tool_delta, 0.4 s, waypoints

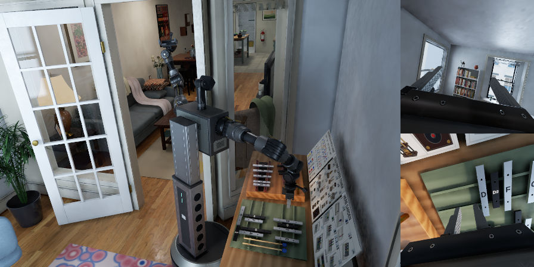R 471 1131 1413, -1 100 1, -29 0 -96, 28. L -265 214 2264, -2 -33 -94, -100 3 1, 110. Base. Camera 1241, -3 40 91, 100 6 0

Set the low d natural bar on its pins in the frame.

R501554546500500501500 L500500499 B500500500
